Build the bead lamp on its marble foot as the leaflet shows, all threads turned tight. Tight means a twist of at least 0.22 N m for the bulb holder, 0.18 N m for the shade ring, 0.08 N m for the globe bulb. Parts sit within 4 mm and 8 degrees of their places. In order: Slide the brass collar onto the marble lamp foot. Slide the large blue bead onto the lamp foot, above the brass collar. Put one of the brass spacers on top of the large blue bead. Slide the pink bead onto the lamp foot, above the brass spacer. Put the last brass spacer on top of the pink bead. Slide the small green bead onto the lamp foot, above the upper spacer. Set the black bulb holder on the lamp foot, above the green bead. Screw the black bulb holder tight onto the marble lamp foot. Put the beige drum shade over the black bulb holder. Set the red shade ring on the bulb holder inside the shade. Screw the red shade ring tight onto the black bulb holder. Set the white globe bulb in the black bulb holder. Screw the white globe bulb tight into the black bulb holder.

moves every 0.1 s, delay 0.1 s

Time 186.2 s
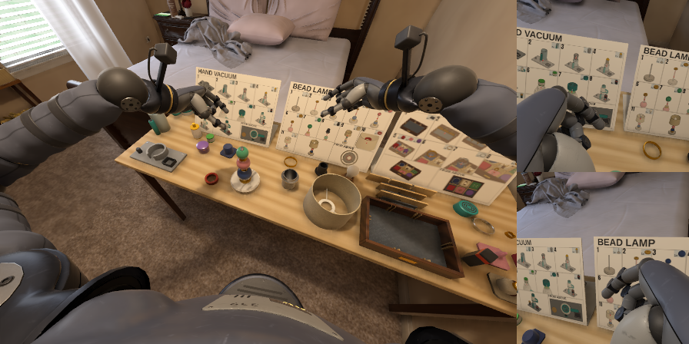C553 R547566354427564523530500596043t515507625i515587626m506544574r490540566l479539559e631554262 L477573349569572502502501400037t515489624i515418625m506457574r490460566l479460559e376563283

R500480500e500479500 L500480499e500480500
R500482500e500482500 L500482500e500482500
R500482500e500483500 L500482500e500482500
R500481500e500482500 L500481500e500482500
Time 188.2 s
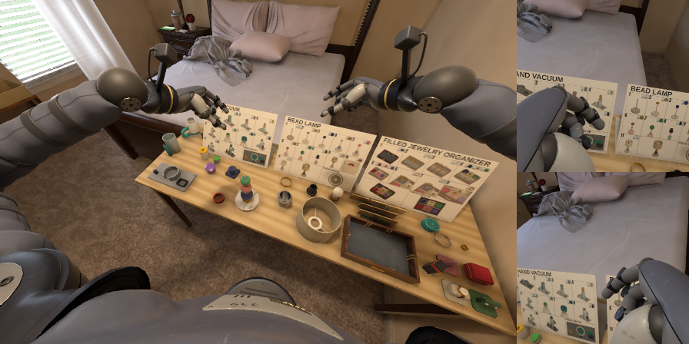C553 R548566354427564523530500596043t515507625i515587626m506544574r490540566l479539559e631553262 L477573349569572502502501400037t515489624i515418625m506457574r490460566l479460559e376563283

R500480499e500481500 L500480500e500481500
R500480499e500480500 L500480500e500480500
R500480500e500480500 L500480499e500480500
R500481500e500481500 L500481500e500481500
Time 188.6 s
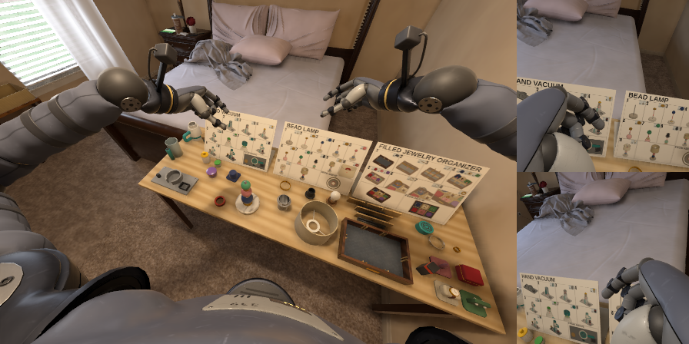C553 R547566354427564523530500596043t515507625i515587626m506544574r490540566l479539559e631553262 L477573349569572502502501400037t515489624i515418625m506457574r490459566l479460559e376563283

R500482500e500482500 L500482500e500481500
R500484500e500483500 L500484500e500482499
R500488500e500484499 L500487500e500484499
R500491499e500488499 L500491500e501488500
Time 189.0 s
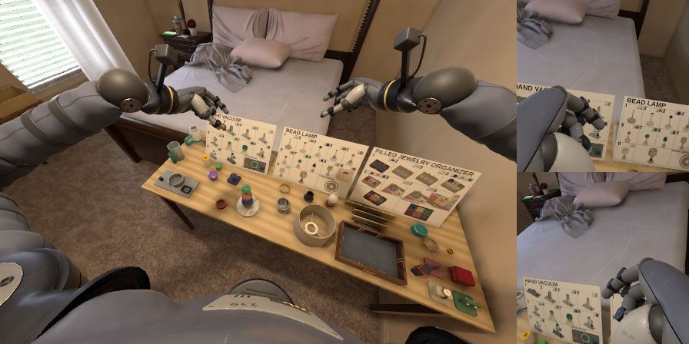C553 R547567354427564523530500596043t515507625i515587626m506544574r490540566l479539559e631554262 L477574349569572502502501400037t515489624i515418625m506457574r490460566l479460559e376563283

R500495500e500494500 L500496499e499494499
R500498500
hold
hold
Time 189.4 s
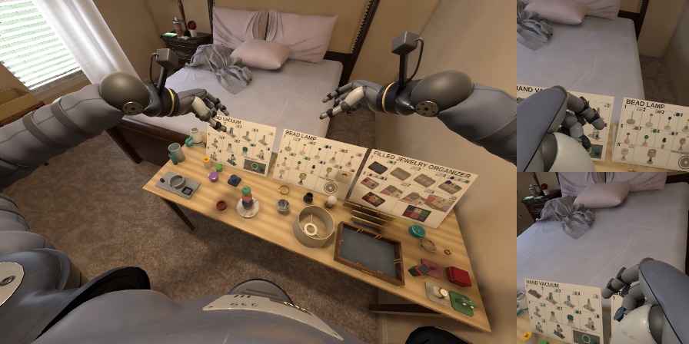C553 R547568354427564523530500596043t515507625i515587626m506544574r490540566l479539559e631553262 L477575349569572502502501400037t515489624i515418625m506457574r490460566l479460559e376562283

L500499500
hold
B501500503
B505500513
B510500530
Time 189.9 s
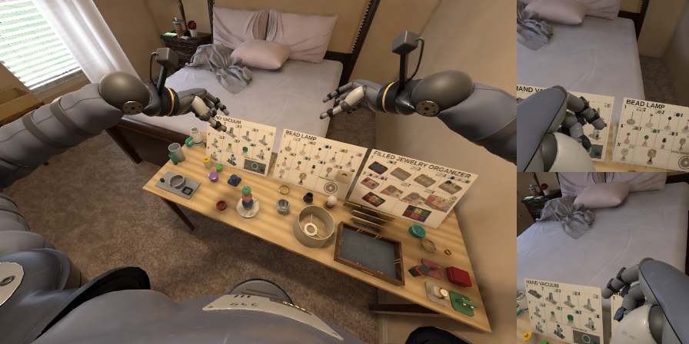C553 R547568354427564523530500596043t515507625i515587626m506544574r490540566l479539559e631553262 L477575349569572502502501400037t515489624i515418625m506457574r490459566l479460559e376562283

R498501503 L498501502 B516501546
B521501558
R496501504 B523501563
L498500502 B523501565
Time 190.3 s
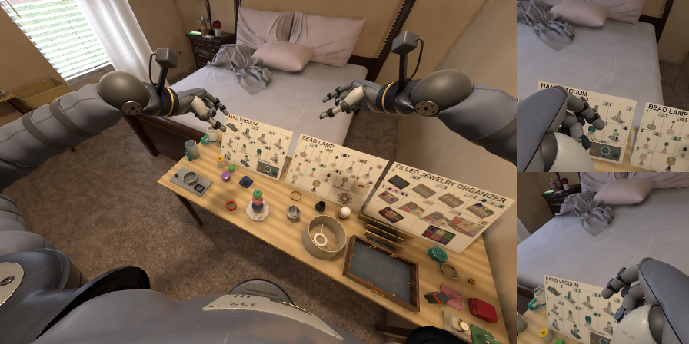C553 R547568354427564523530500596043t515507625i515587626m506544574r490540566l479539559e630553263 L476574349569572502502501400037t515489624i515418625m506457574r490460566l479460559e376562283

L499499499500499500500 B522501562
B519501553
B514501539
L501499498 B508500522
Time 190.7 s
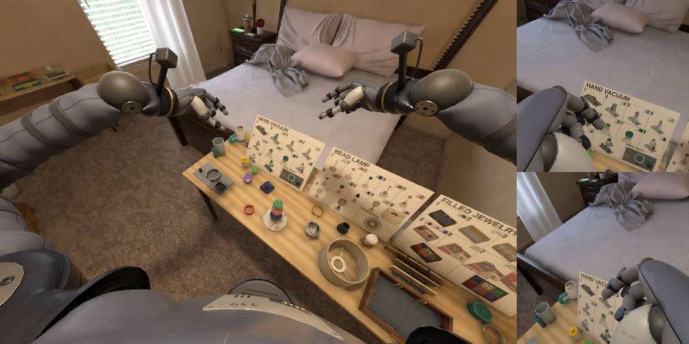C553 R547568354427564523530500596043t515507625i515587626m506544574r490540566l479539559e631553262 L476575349569572502503500400037t515489624i515418625m506457574r490460566l479460559e376562282

R502499498 L502499498
R504499497 L504498498
L503498497
R501499498
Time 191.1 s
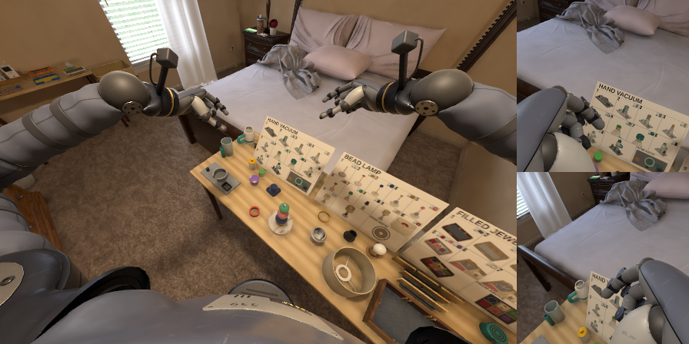C553 R547568354427564523530500596043t515507625i515587626m506544574r490540566l479539559e631553262 L477575349569572502503500400037t515489624i515418625m506457574r490460566l479460559e377562283

L499501501500501500500
hold
hold
hold
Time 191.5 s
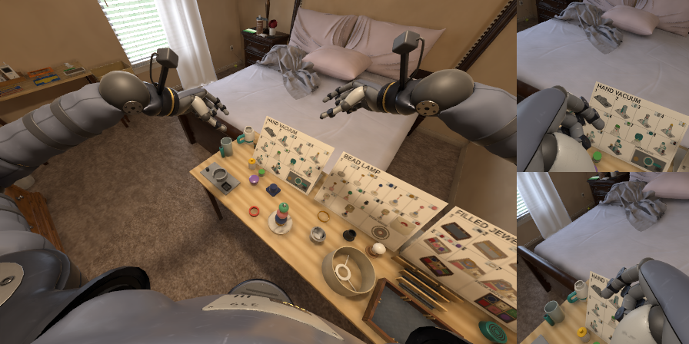C553 R548568354427564523530500596043t515507625i515587626m506544574r490540566l479539559e631553262 L477575349569572502502501400037t515489624i515418625m506457574r490460566l479460559e376562283

hold
hold
hold
Rt500496500i502505500m500501509
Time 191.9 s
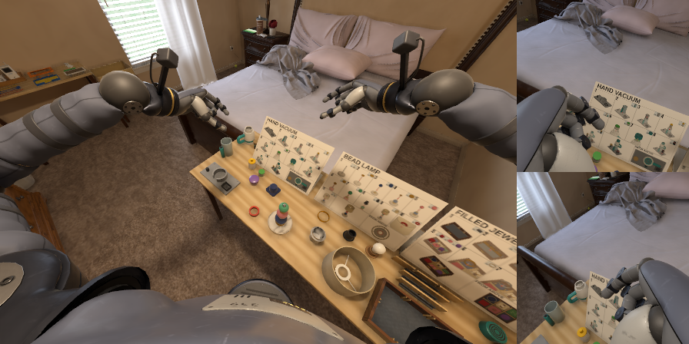C553 R547568354427564523530500596043t515507625i515587626m506544574r490540566l479539559e631553262 L477575349569572502502501400037t515489624i515418625m506457574r490460566l479460559e376562283

Rt500489500i504510500m499507529
Rt500484499i506516499m499534546
Rt500485498i506514499m500554539
Ri505508499m501549520
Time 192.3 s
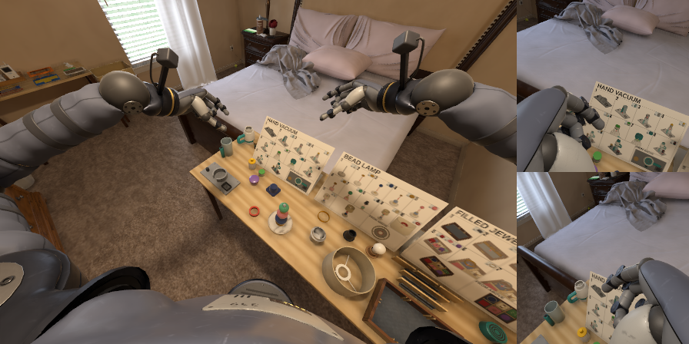C553 R548568354427564523530500596063t515496625i519597626m505552606r490540566l479539559e631553262 L477575349569572502502501400037t515489624i515418625m506457574r490460566l479460559e376562283

Rm501531503
Ri501501500m501514500
hold
Rt500502501i500499501m500499500
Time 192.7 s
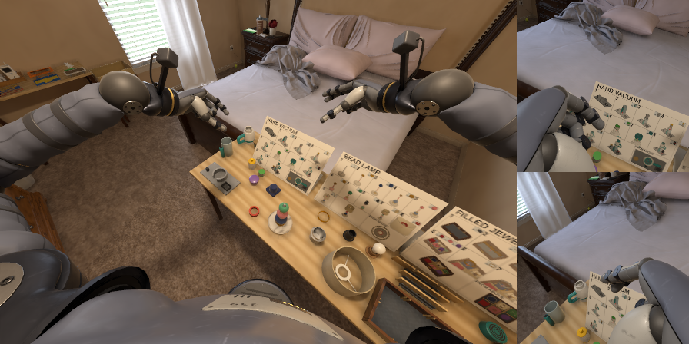C553 R547568354427564523530500596096t515488623i524605624m506604625r490540566l479539559e631553262 L477575349569572502502501400037t515489624i515418625m506457574r490460566l479460559e376562283

R502504498500501499500t500514502i500491501m500489500
R506512495499502498500t500516502i500489501m500489500
R511523492499503497500t500512501i500488500m500489500
R515534489500503496500i500489500m500489500
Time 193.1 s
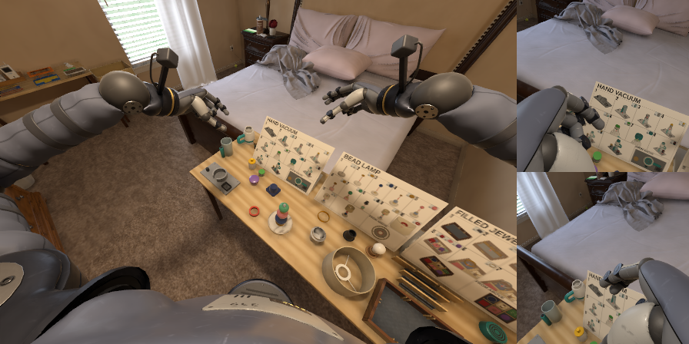C553 R549570353428565523531500595084t515498625i524596626m506597626r490540566l479539559e631553261 L477575349569572502502501400037t515489624i515418625m506457574r490460566l479460559e376562283

R518542488500502496500t500501498i500489500m500488500
R520546488500500497500t500501498i500496500m500490500
R519546488501498498500t500507499i500496500m500495500
R519546488502497498500t500501500i500499500m500499500e506509479
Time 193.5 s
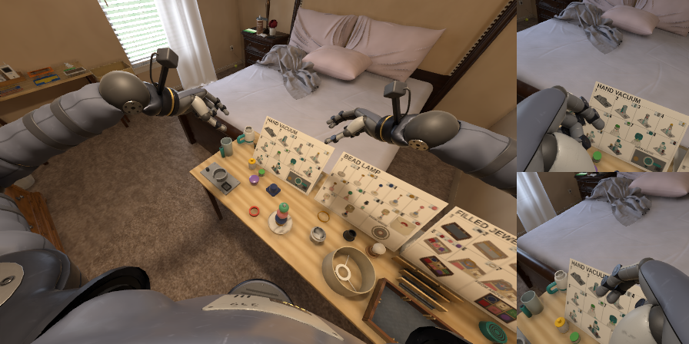C553 R556587348432569525534498594064t515504625i524584626m506583626r490540566l479539559e635559253 L477575349569572502502501400037t515489624i515418625m506457574r490460566l479460559e376562283

R519546488502498498500t500505500i500495500m500497499r500500499l500500499
R519546488502499498500t500504500i500498500m500499500r500500501l501500500
R518547487502501497500r500500501
R518546487501504496500t500501500i500499500m500499500r500500501l500500501
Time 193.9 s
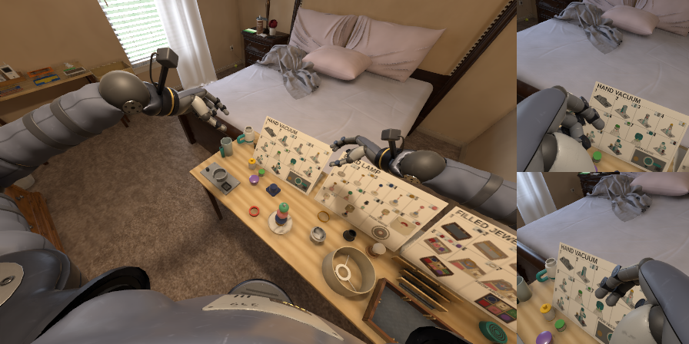C553 R565608343434571525530495595056t515510625i524581626m506580625r490540565l479539559e637564244 L477575349569572502502501400037t515489624i515418625m506457574r490460566l479460559e376562283

R518545486501508495500t500506499i500497499m500497499r500500498l500500499
R518545484501511494500t500501500i500500499m500501500r500500499l500501500
R517545483499514492500i500501500m500502500r500500501l501500500
R517544483498517491500r500500501l500500501e495520494
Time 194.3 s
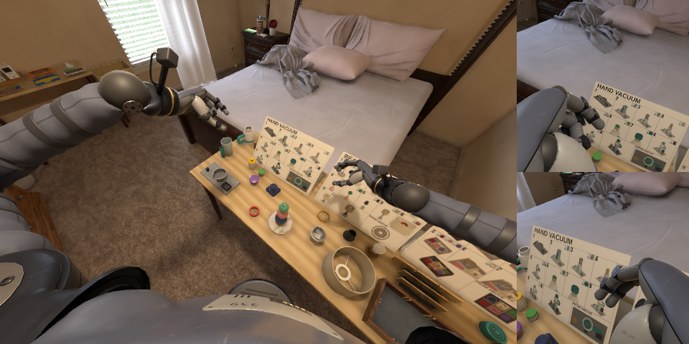C553 R573628337442575533540491591049t515514624i524579625m506579625r490540565l479539559e637573237 L477575349569572502502501400037t515489624i515418625m506457574r490460566l479460559e376562283

R517542484497519491500
R518541484495520490500
R518539484493521490500
R518538484491521491500
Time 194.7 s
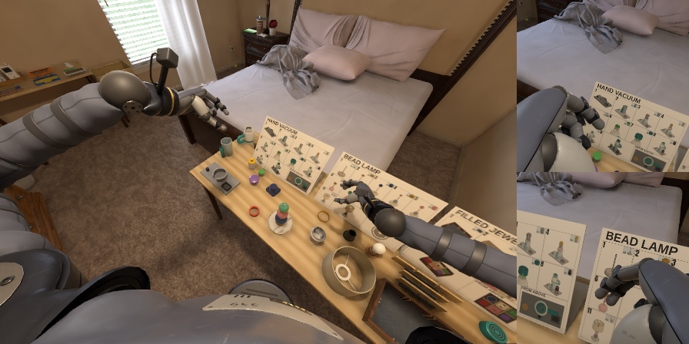C553 R582647330463583542561488578053t515512624i524581625m506581625r490540566l479539560e634582235 L477575349569572502502501400037t515489624i515418625m506457574r490460566l479460559e376562283

R519537484489520492500
R520535484488520493500
R521534485487519494500e488516514
R522535486485519495500
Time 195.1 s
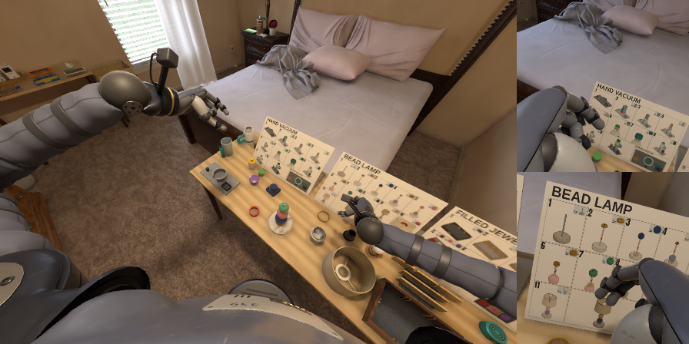C553 R591663323486592537581490557053t515512624i524580625m506581625r490540566l479539560e630591238 L477575349569572502502501400037t515489624i515418625m506457574r490460566l479460559e376562283

R523535487484518496500
R524537486484518497500
R524537486484517499500
R522538487485514500500
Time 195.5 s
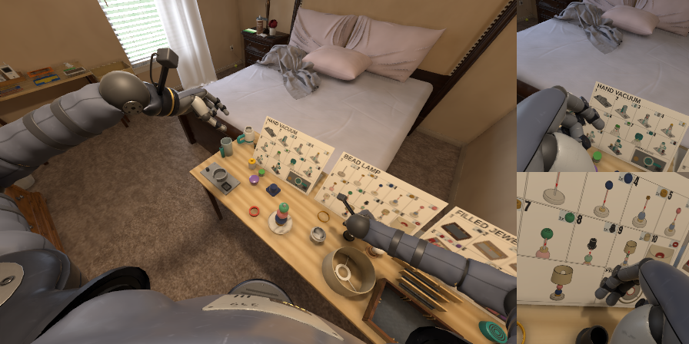C553 R602679316499598517594495535053t515512624i524580625m506581625r490540566l479539560e624598243 L477575349569572502502501400037t515489624i515418625m506457574r490460566l479460559e376562283

R517533491489510500500e488511512
R509524495494506500500
R504513498
R501505499499501500500
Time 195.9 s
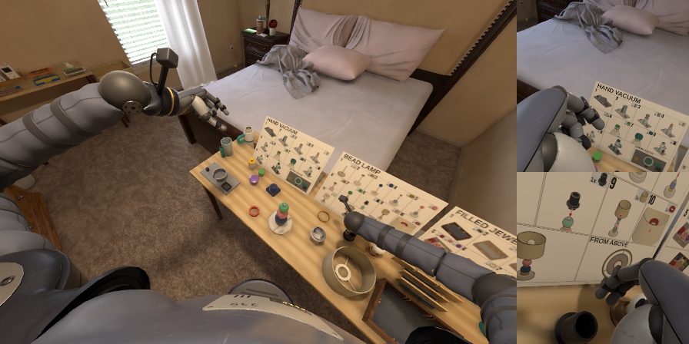C553 R609693311500600501598500520053t515512624i524580625m506581625r490540566l479539560e619603247 L477575349569572502502501400037t515489624i515418625m506457574r490460566l479460559e376562283

hold
hold
R500501500
R500506500
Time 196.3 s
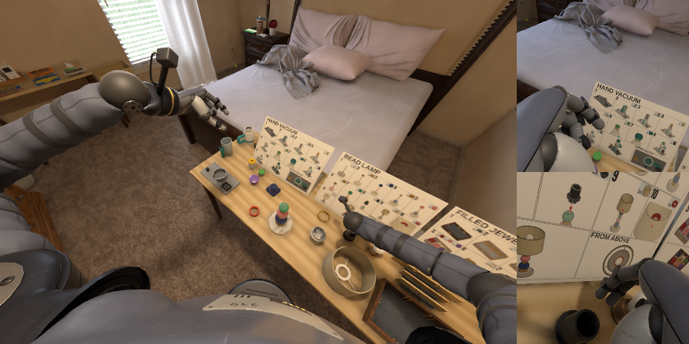C553 R609695311500600500598500519053t515512624i524580625m506581625r490540566l479539560e619603247 L477574349569572502502501400037t515489624i515418625m506457574r490460566l479460559e376562283

R500512501
R500515501
R499515501
R500513500
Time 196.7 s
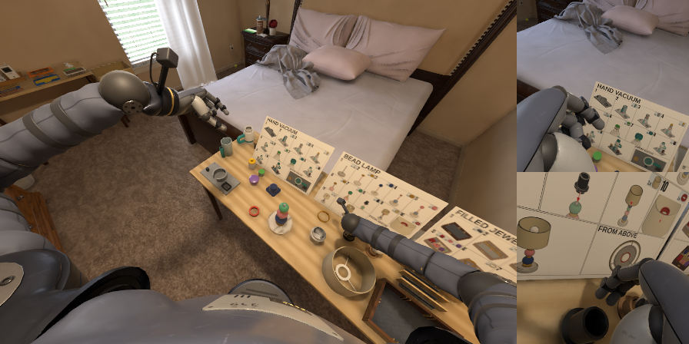C553 R609700311500600500598500519053t515512624i524580625m506581625r490540566l479539560e616606248 L477575349569572502502501400037t515489624i515418625m506457574r490460566l479460559e376562283

R500509500
R500504499
hold
R500500500
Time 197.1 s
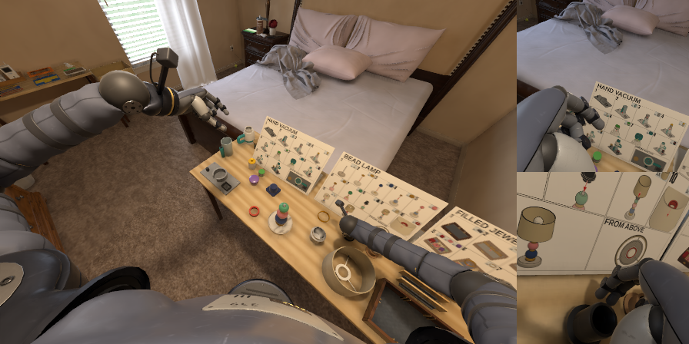C553 R609703311500600500598500519053t515512624i524580625m506581625r490540566l479539560e614608249 L477575349569572502502501400037t515489624i515418625m506457574r490460566l479460559e376562283

Rt500505500i500496500m500496500
Rt500512500i500488500m500488500
Rt500512500m500488500
Rt500504500i500498500m500499500
Rt501510498i499496499m500497499r500500498l500500498
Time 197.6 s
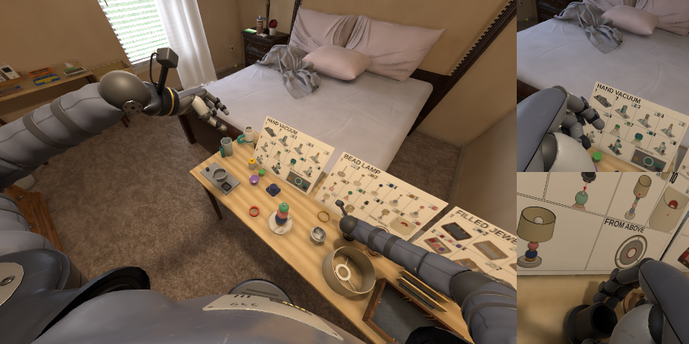C553 R609703311500600500598500519034t515522625i524571625m506571625r490540566l479539560e614608249 L477575349569572502502501400037t515489624i515418625m506457574r490460566l479460559e376562283

Rt501517495i499492498m500493497r500500497l501500497
Rt502520494i499489497m500490497r500500497
Rr500500497l501501497
Rt501519495i499488497m500490497r500500497
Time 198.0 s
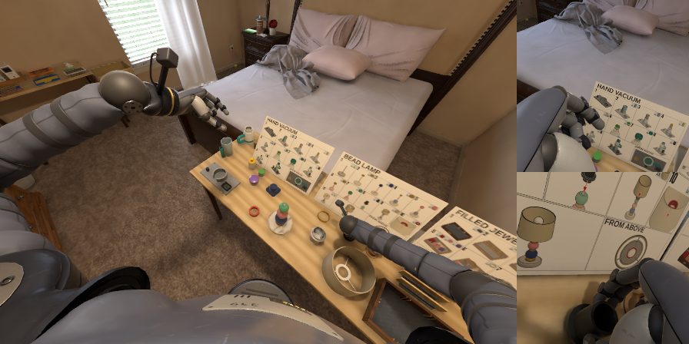C553 R609703311500600500598500519031t515525624i524571625m506571625r490540563l479539557e614608249 L477575349569572502502501400037t515489624i515418625m506457574r490460566l479460559e376562283

Rr500500497l500500498
Ri498489498r500500497l500500498
R500499500
R500494500t502519495r500501497l500501498
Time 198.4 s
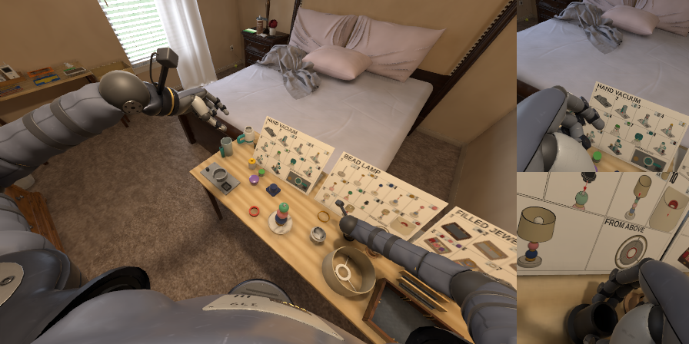C553 R609703311500600500598500519030t515525624i524570625m507571625r490540560l479540554e614608249 L477575349569572502502501400037t515489624i515418625m506457574r490460566l479460559e376562283

R499486500500499500500
R495478501500496500500
R488472503500492500500t503518496i499490498m499491498r499501499l500501498e512486499
R476468507500485500500e511486502
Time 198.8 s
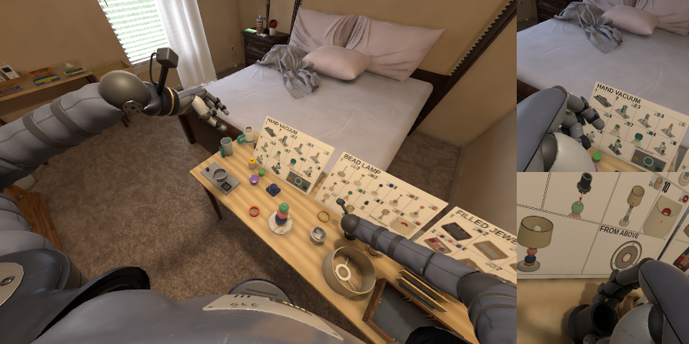C553 R608698312500600500598500521030t515525624i524570625m507571625r490541557l479541552e617605247 L477575349569572502502501400037t515489624i515418625m506457574r490460566l479460559e376562283

R466468510500479500500t502517496i499491498m500492498r500501499e508488503
R461470510500477500500t501516496m500493498r500502499e505491505
R460472510500476500500t501514497i499492498m500494498e504492506
R459473510500476500500t501512497i499493498m500495498e502493508
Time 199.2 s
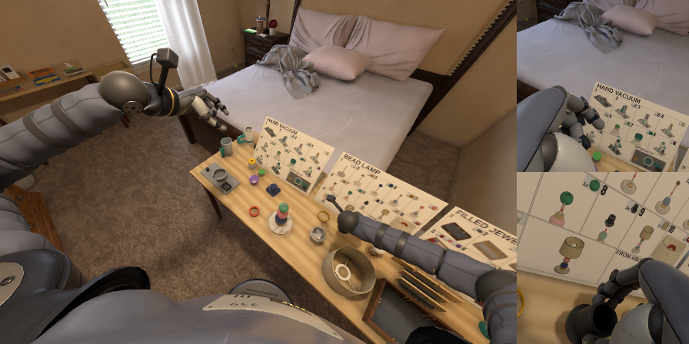C553 R595684315500600500588500547031t516525624i524570625m506570625r490542556l478541551e620600249 L477575349569572502502501400037t515489624i515418625m506457574r490460566l479460559e376562283

R459473510500476500500t501511497e500494510
R457474509500476500500i499494499e499495511
R456474508500476501500t501513497e497495513
R455474508500476501500t501517496i499492498m500493498e496495515
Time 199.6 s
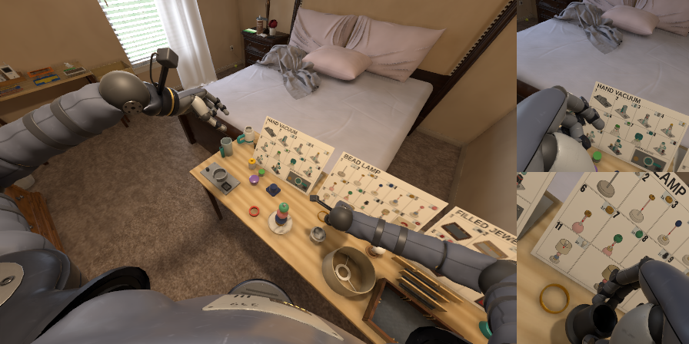C553 R577672319501600500565499576031t516524624i524570625m506570625r490543556l478542551e621597253 L477575349569572502502501400037t515489624i515418625m506457574r490460566l479460559e376562283

R455475508500477500500t501518496i499491498e494495517
R455475508500477500500i499490498m500491498e492495519
R455474508500476501500e491494520
R455475507499476501500e491494521
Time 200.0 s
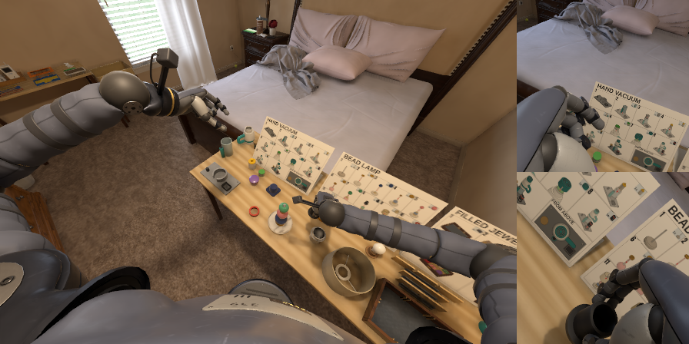C553 R557662323500600501535499594031t515525624i524570625m506571625r490543556l478542551e618596261 L477575349569572502502501400037t515489624i515418625m506457574r490460566l479460559e376562283

R456475507500476500500t501515496i499492498m500493498e489493523
R457476508500477500500t501513497i499493498m500494498e487492524
R460480508500478500500t501511497i499494498m500495498e487491522
R470490506500483501500t501510498i499494499e489494516
